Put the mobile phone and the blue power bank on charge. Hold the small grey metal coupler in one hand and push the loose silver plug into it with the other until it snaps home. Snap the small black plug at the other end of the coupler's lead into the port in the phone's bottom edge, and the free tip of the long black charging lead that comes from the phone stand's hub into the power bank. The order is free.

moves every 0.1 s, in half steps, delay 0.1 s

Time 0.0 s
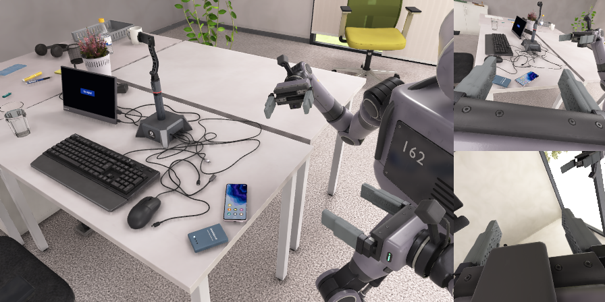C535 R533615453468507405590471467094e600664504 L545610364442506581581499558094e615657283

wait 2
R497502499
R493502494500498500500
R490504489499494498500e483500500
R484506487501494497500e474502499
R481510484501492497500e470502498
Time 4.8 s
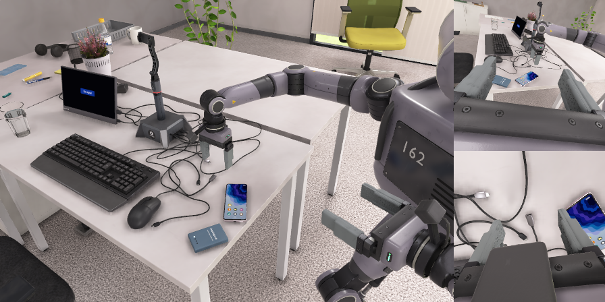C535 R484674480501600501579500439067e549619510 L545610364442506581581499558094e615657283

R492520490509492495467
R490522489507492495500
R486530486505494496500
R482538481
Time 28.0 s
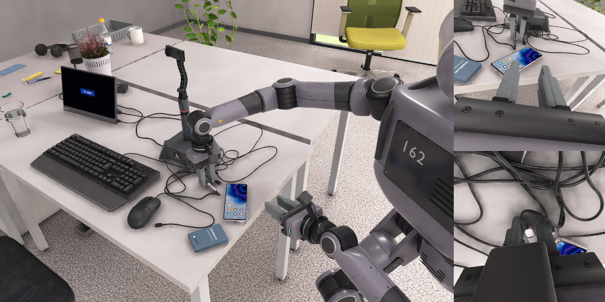C535 R475687470502600495583501556022e540625499 L523664421446522581583500555030e589661314

hold
hold
hold
R498488501
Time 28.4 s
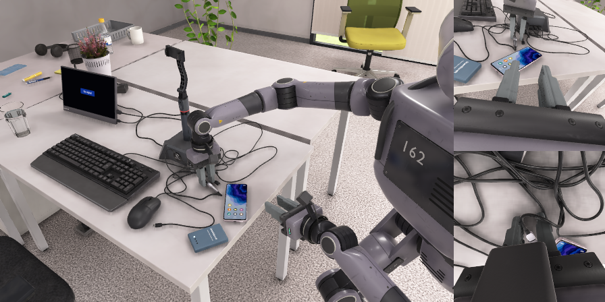C535 R475686470502600495583501556022e540625499 L523664421446522581583500555030e589661314

R498474501
R499456503502500499500
R499444509503498503503
R496446523509494507500
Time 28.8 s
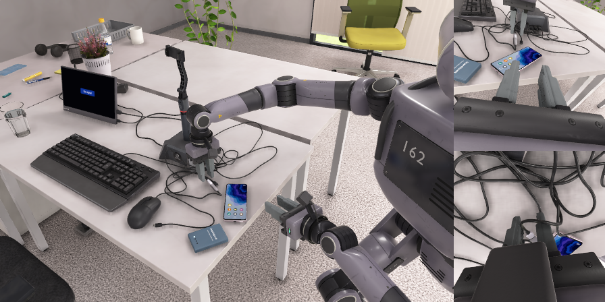C535 R475680470502600496583500556022e540623500 L523664422446522581583500555030e588661314

R494460541516488513500
R490476555520484518500
R488482564524482523500
R486486567526480524500
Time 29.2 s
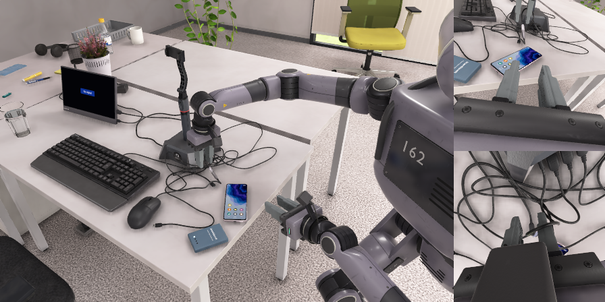C535 R473672479491599507577503564025e543620504 L523664422446522581583500555030e588661314

R487488569525480523500
R487486569525482523500
R488486566524482523500
R488486564524480523500
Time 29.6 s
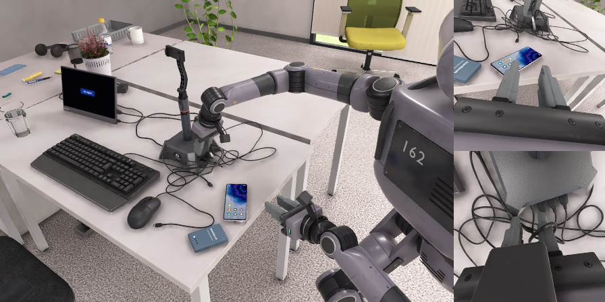C535 R470669493472593522567502574025e550617511 L523664422446522581583500555030e588661314

R485488563523482521500
R478496555519486516500
R472504546512490510500
R468508542507494506500
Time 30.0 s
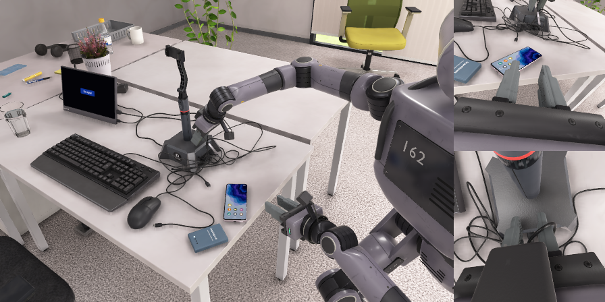C535 R466668505456584531558500582025e556615516 L523664421446522581583500555030e588661314

R467508538501496504500
R468506540501496502500
R467502550501496502500
R463502554500492500500
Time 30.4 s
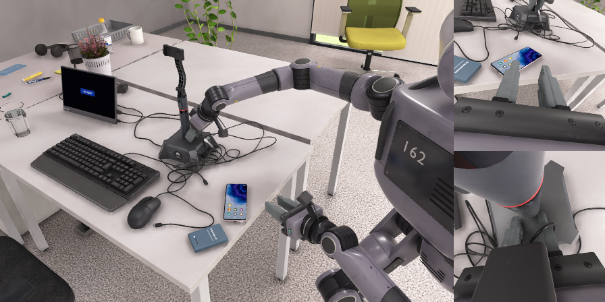C535 R461669513454583531555500583026e555616515 L523664421446522581583500555030e589661314

R459502562500492500500
R460502570501494504500
R462500571503496508500
R465500568509498512500
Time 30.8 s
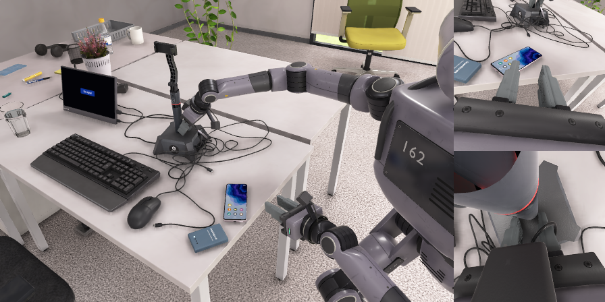C535 R452669526451582528551500586027e551618512 L523664421446522581583500555030e589661314

R464498569513500517500
R465498566514500520500
R467496561513500523500
R475496543511500517500
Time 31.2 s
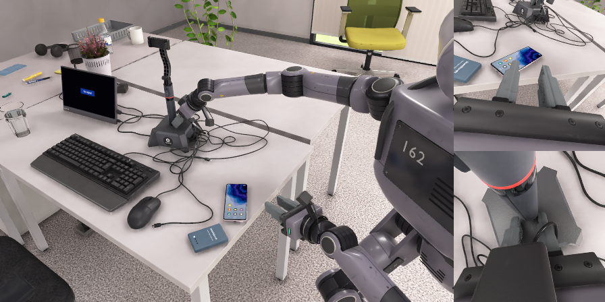C535 R445669539441573534550500587026e548620509 L523664421446522581583500555030e589661314

R483496530507502512500
R492498514505502507500
R496498508
hold
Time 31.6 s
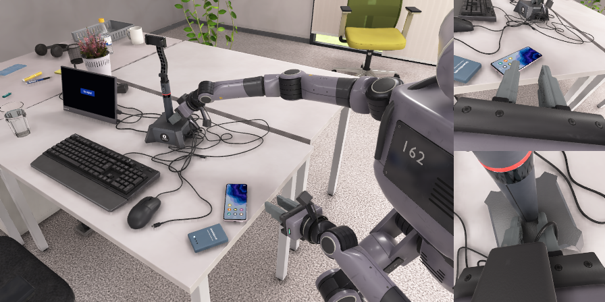C535 R442669544436567537550499587026e546621507 L523664422446522581583500555030e589661314

hold
R495498504501500504500
R490498508503500509500
R483498513508502516500
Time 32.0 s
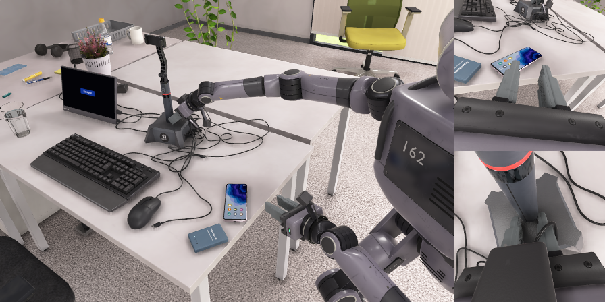C535 R441669545435566538550499587026e546622507 L523664421446522581583500555030e588661314

R476498515512502521500
R473496514515500524500
R475498513515500524500
R480498509511500519500
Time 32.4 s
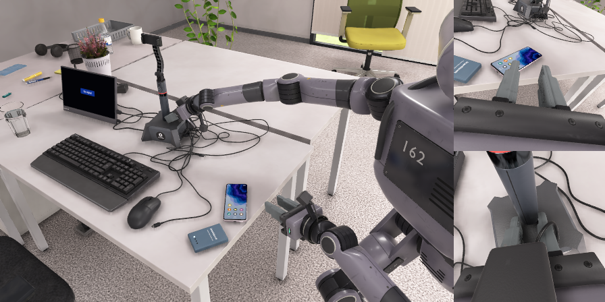C535 R437669548426552544550499586026e545624506 L523664422446522581583500555030e588661314

R487498505507500512500
hold
R496500500
hold
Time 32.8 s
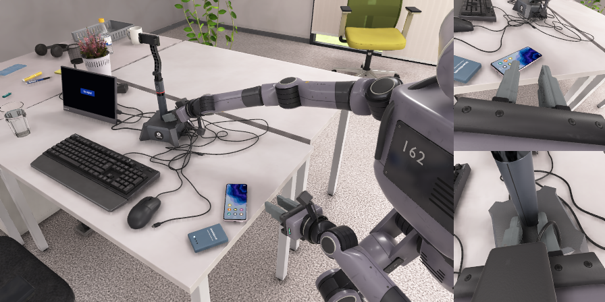C535 R435669549423544546551500586026e544627503 L523664422446522581583500555030e589661314

hold
hold
R502500495497500497500
R512498491493502492500
R523498483487504483500
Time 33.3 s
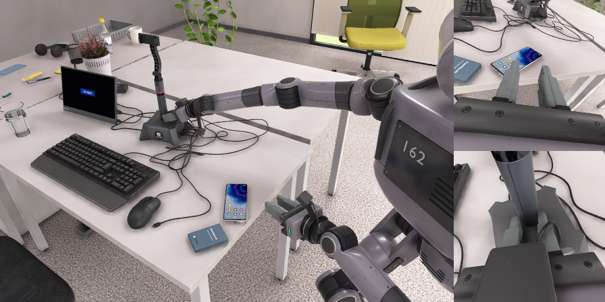C535 R435669549423545546551500586026e544626503 L523664422446522581583500555030e589661314

R533500479485506476500
R526502484489504481500
hold
hold
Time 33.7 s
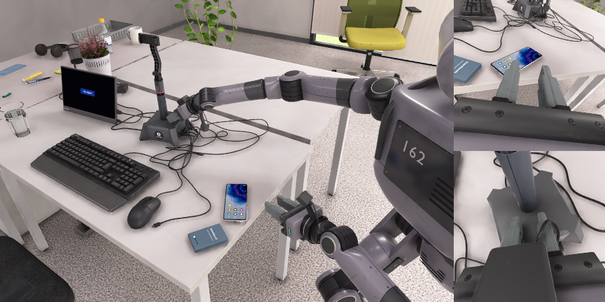C535 R440668546431558544554500584025e547622508 L523664421446522581583500555030e589661314

hold
R505500496497502497500
R514500491495504491500
R524498485490506485500
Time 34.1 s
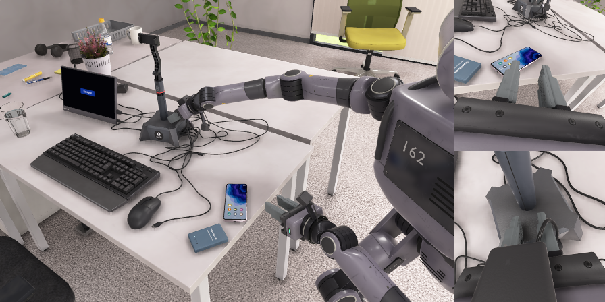C535 R441669545432560543554500584025e547622508 L523664422446522581583500555030e589661314

R533498479483506478500
R540498475480508473500
R543498473479512472500
R543498471477514472500
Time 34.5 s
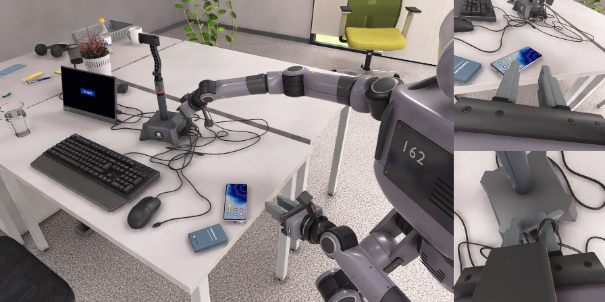C535 R447668542444573539558501581025e549619510 L523664422446522581583500555030e589661314

R543500473478514474500
R543500473476516477500
R543498473476518477500
R546498474476520475500
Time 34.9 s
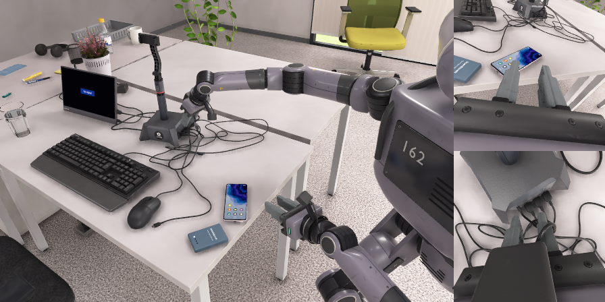C535 R456668536462587531566502575025e548617510 L522664422446522581583500555030e589661314

R545496473478520476500
R543496471479518478500
R540496475480518480500
R531496480483514483500
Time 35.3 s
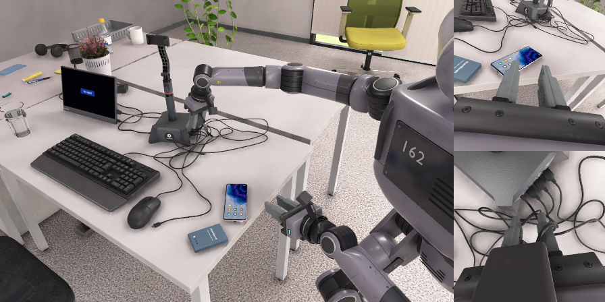C535 R465668530481596520576502565025e547616509 L522664422446522581583500555030e588661314

R520496486490508489500
R511496494495504493500
R505498496
hold
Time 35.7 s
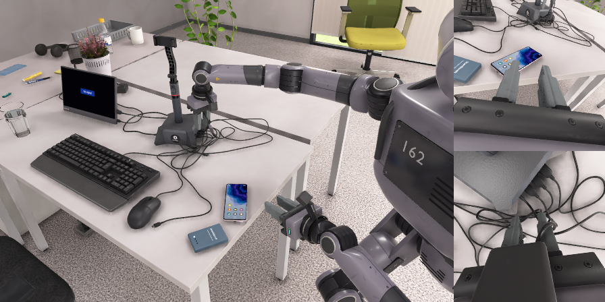C535 R469668528490599513580501560025e546616508 L523664422446522581583500555030e589661314

hold
hold
R503490501
R503482501
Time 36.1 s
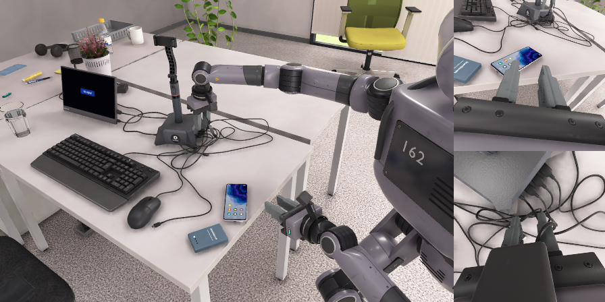C535 R469668528490599513580500560025e546616508 L522664422446522581583500555030e589661314

R502468499
R499456498
R500448500
R500446500
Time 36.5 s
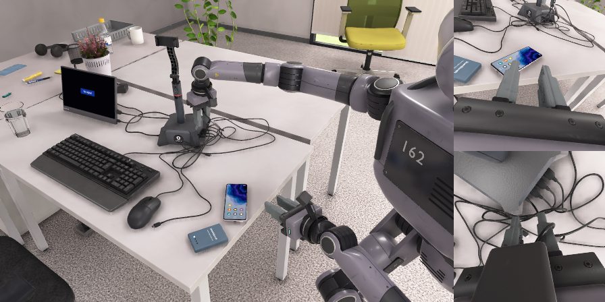C535 R470663528491599512580500560025e545614508 L522664422446522581583500555030e589661314

R500452500
R500458500
R500466500
R500478500
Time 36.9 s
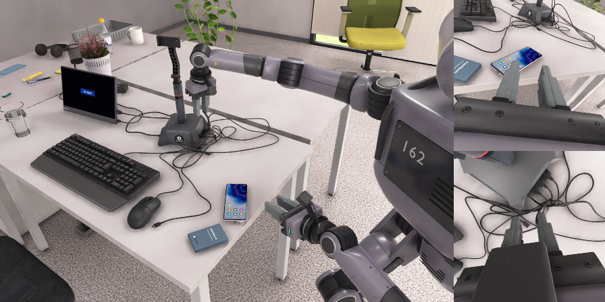C535 R470653527491599512580500560025e544611507 L523664422446522581583500555030e589661314

R500490500
hold
hold
hold
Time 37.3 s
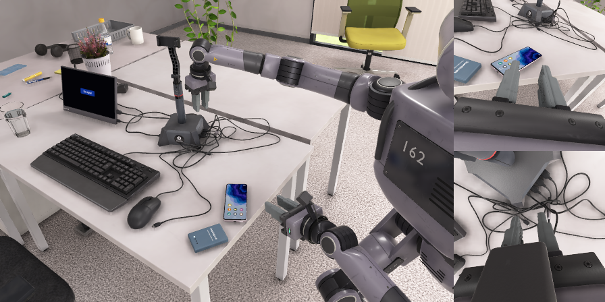C535 R470650528491599513580500560025e544610507 L523664422446522581583500555030e589661314

R504506488500502500540
R509510471497506499540
R516516445495514498540
R523522423493518498540
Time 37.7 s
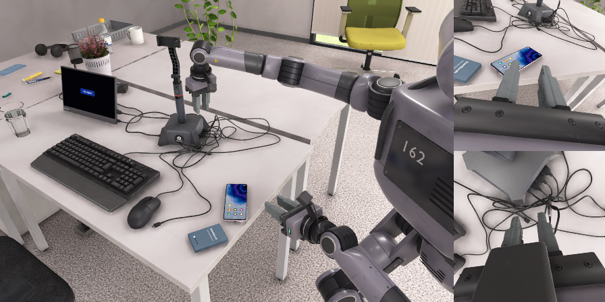C535 R471651525491599512581500558025e545611508 L523664422446522581583500555030e589661314

R528526409492520496540
R530528403492522496519
R531530399492524496500
R531530399492524496500
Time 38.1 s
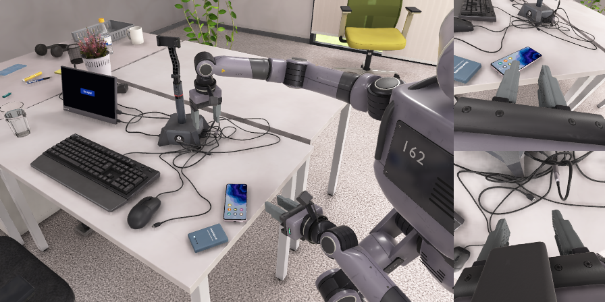C535 R476656507495600508589501546080e549613511 L523664422446522581583500555030e588661314

R530530397490524495500
R530530397490522495500
R529530400490522497500
R529532400491522499500
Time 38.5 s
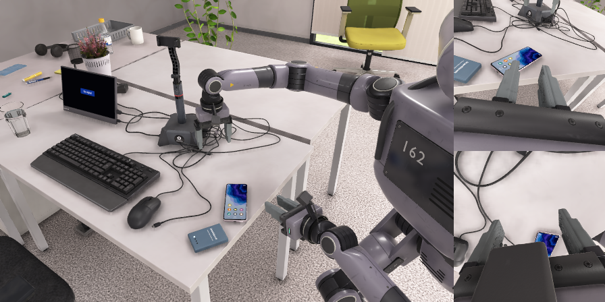C535 R483662486499600503595500530085e550616511 L523664422446522581583500555030e588661314

R529534400491524499500
R529536400491524499500
R529536400491522499500e482516481
R528534402491522499500e482512481
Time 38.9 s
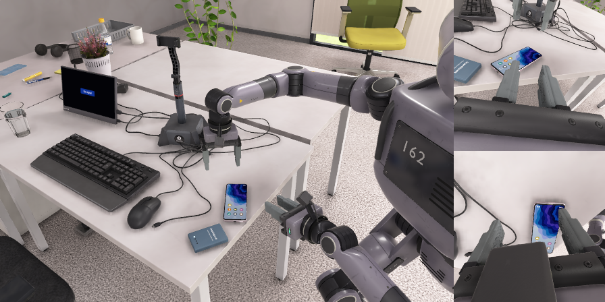C535 R489669465500600497599501514085e547620509 L523664421446522581583500555030e588661314

R526530407491522499500e481518477
R524530414491520499500
R519522435494514500500
R512514457496510500500
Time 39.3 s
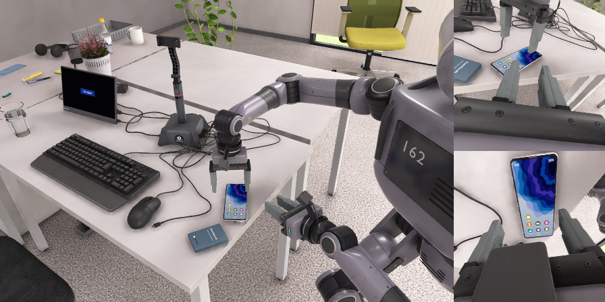C535 R495676445500600491600500499085e543624504 L523664421446522581583500555030e589661314

R506506481
hold
R500500500
hold
R500502500
R500508500498500501500
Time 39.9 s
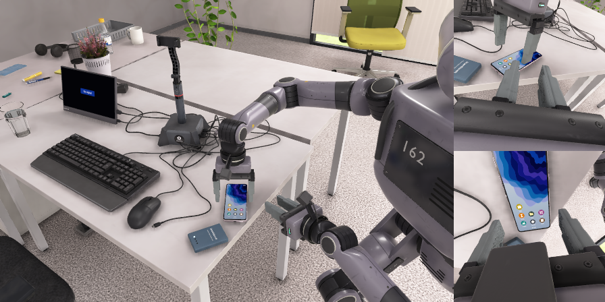C535 R497678440499599489600500494085e542625502 L523664421446522581583500555030e589661314

R500516500
R501528497498502501500
R503536497498502501500
R503534497498502501500
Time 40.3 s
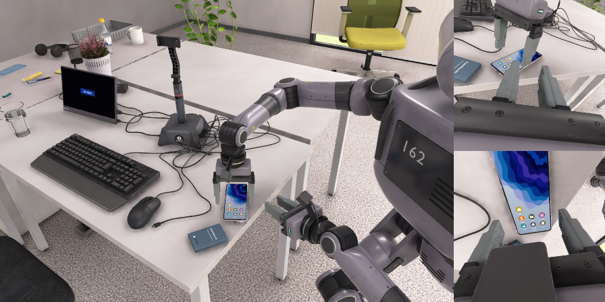C535 R497681439499599488600500494085e542626502 L523664421446522581583500555030e589661314

R502526499
R502518499
R500512500
hold
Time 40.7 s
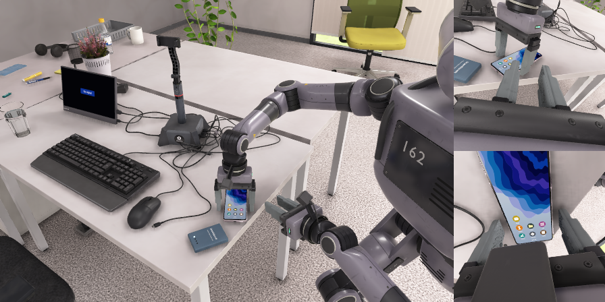C535 R498687439499599488600500493085e543628502 L523664421446522581583500555030e589661314

hold
R500500500500500500460
R500500500500500500460
R500500500500500500460
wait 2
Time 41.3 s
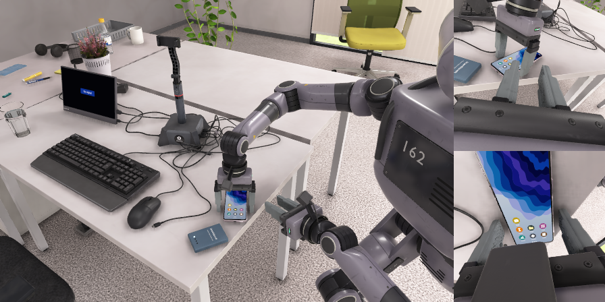C535 R497688439499599488600501493085e543629502 L523664422446522581583500555030e589661314

R500500500500500500490
R500500500500500500490
R500500500500500500490
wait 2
R500500500500506500500
R501500502500514500500
R499500503500526500500
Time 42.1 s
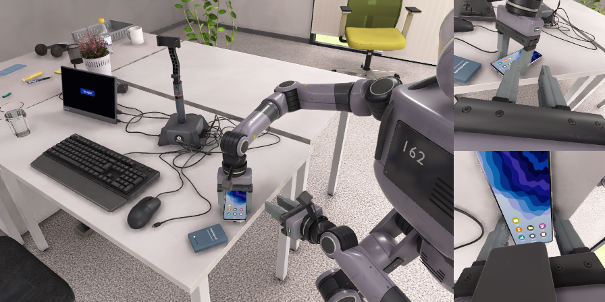C535 R497688439498599488600501492068e543629502 L523664422446522581583500555030e589661314

R497498503500534500500
R497498503500538500500
R497498503500538500500
R498498501500538500500
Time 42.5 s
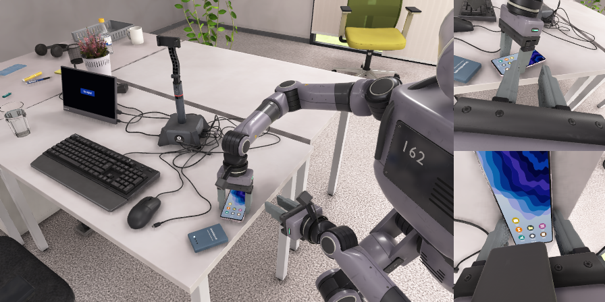C535 R497688440496599488595500470068e544629502 L523664422446522581583500555030e589661314

R498498501500538500500
R499498503500538500500
R497498503500540500500
R497498503500540500500
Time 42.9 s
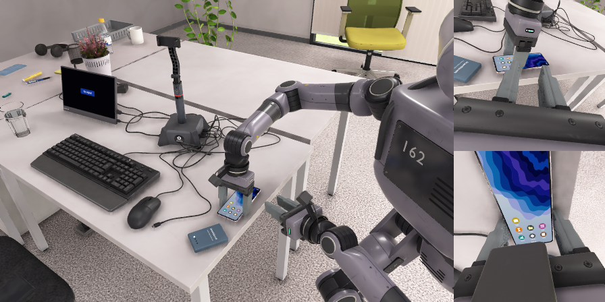C535 R497688440493599489583500444068e544629503 L523664422446522581583500555030e589661314

R499498503502538499500
R500498504502538499500
R499498503500540500500
R499500503501540502500
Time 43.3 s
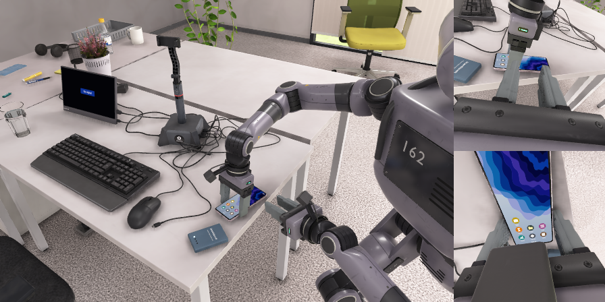C535 R496687441490599492564500423068e544630503 L523664422446522581583500555030e589661314

R499500503500538500500
R499500503500538500500
R498500505500540500500
R500500504500538500500
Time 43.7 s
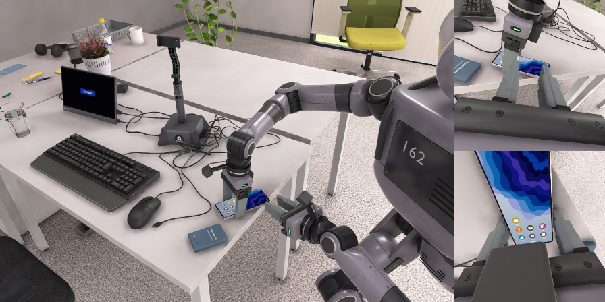C535 R496688441488599495539500408068e544630502 L523664422446522581583500555030e589661314

R500500504500538500500
R499500503502538499500
R499500503502536499500e494498496
R499500503500530500500
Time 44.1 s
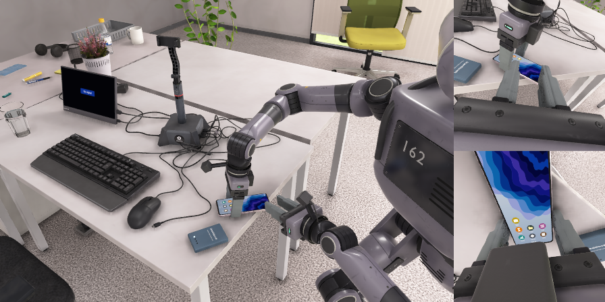C535 R496688442488599499512500401068e544631501 L523664422446522581583500555030e589661314

R501500502500520500513
hold
R500500500500502500500
hold
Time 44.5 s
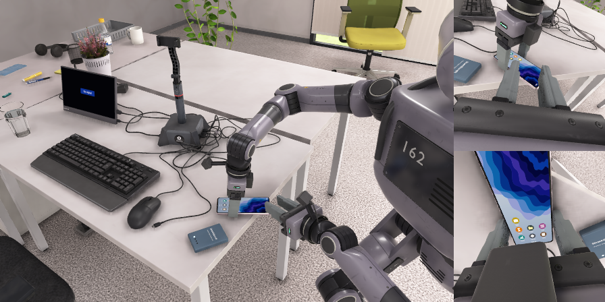C535 R496688442488599501497500400068e543631501 L523664421446522581583500555030e588661314

hold
hold
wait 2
R497490499
R495480498501498502460
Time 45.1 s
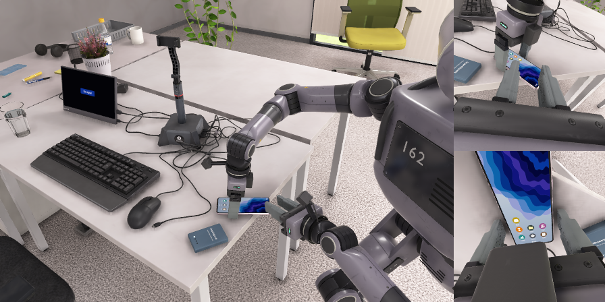C535 R496688443488599500496500400081e543631501 L523664422446522581583500555030e588661314

R478472493500494504460
R457470486500488506460
R428476478499478509500 L497502499
R406484471499472513500 L491504499497498499470
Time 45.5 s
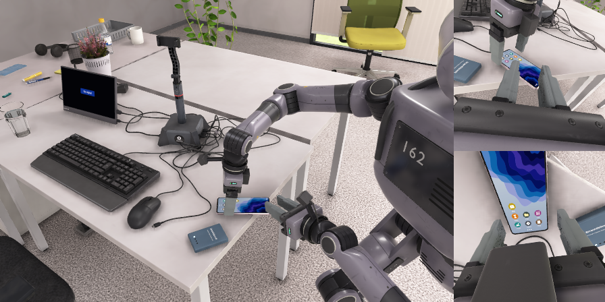C535 R491683441485599500501500400081e541630499 L523664422446522581583500555030e588661314

R394492467499468515464 L473512497493492494500
R389496464497466516500 L454520496488488490500
R389500464497466516500 L433532493482482485500
R391502466495466517500 L420538491479478482500
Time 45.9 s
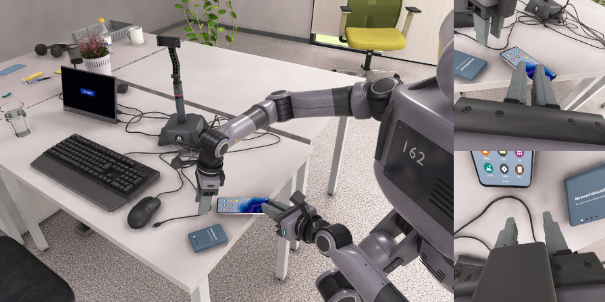C535 R470680434477597494523500403041e534630488 L517666421443528577580499559000e587660317

R396502466495468515500 L417540490478478480500e460466549
R403502468495470515500 L423536488479478482500e462462546
R427502476496478512500 L443528491482482485500
R452502486496486508500 L464518494488488492500
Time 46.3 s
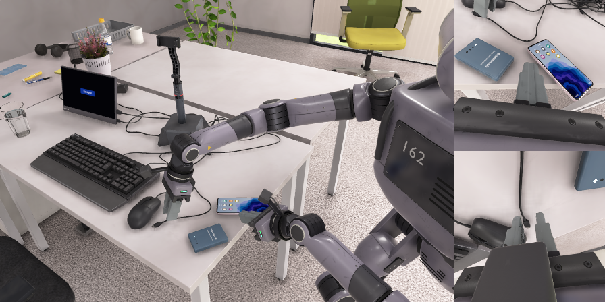C535 R448680427470594484545500411021e527629471 L501674419437546562570499571000e579654326

R475500494 L482506498
R492502496501498502500 L495502498499498498500
hold
L500500500
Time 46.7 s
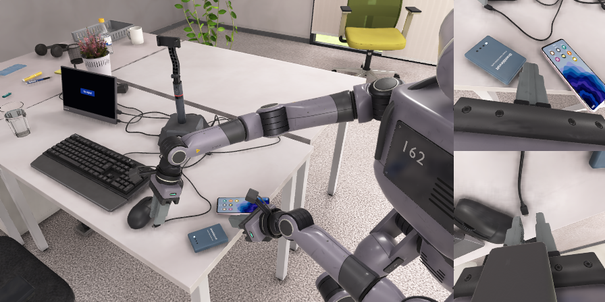C535 R442681424468593481550500414021e525628464 L496677418436552557566500575000e577652330

R498502501498500501497
R494510502498500505500
R492518503495500508500
R491526503493500511500
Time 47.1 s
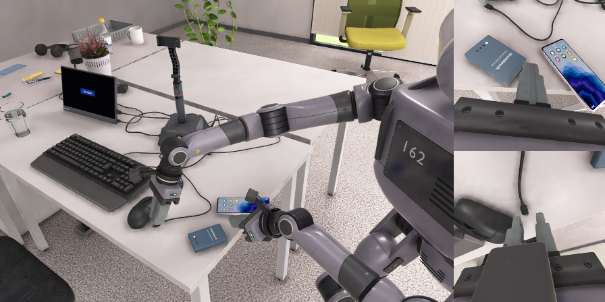C535 R442681424466592481550500414021e526628465 L496676418436552557566500575000e576652331

R490528502493500511500
R491524499
R496514500
R497510499500500500481
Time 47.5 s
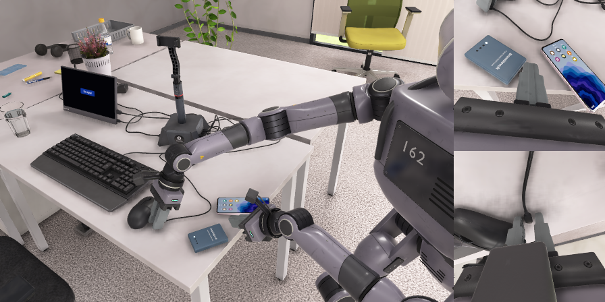C535 R440686425461589477550500414018e527632467 L496676418436552557566500575000e576652330

hold
hold
hold
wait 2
R503508501500494500500
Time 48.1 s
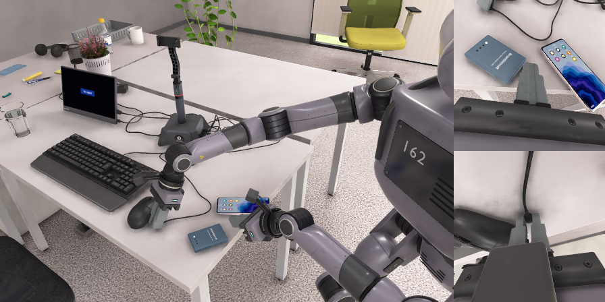C535 R440686425461589477551500414010e527632466 L496676418436552557566500575000e577652331

R508508499500486500500
R519506499502476499500
R528504500502470499500
R532502501499464498500
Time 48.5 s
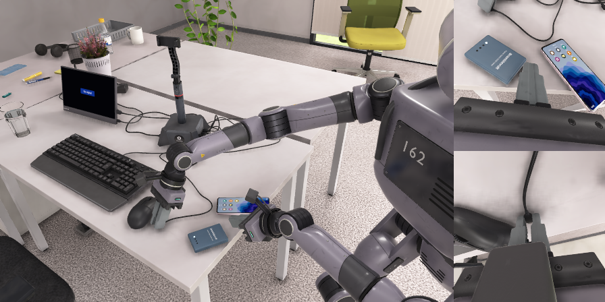C535 R442686424463589472560500420010e528632468 L496676418436552557566500575000e577652331

R534502500499462498500
R533500498501460497500
R533498498501462497500
R532496499499462498500
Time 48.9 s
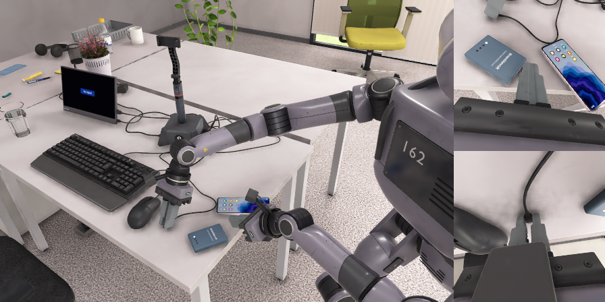C535 R449686424472589464580500440010e529633474 L496676418436552557566500575000e576652330

R530496502500462500500
R529496502500462500500
R528500500499462498500
R526502501499462498500
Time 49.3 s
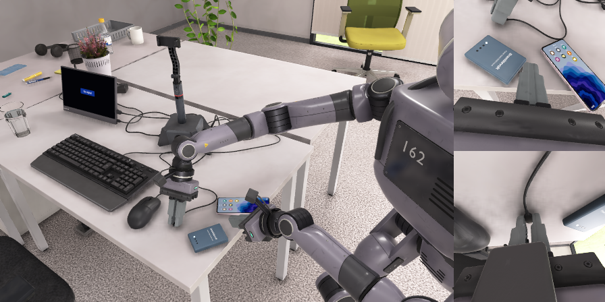C535 R455685425483589458593500464010e530634476 L496676418436552557566500575000e576652330

R526502501500462500500
R527500503500462500500
R525500506500462500500
R525500504500464500500
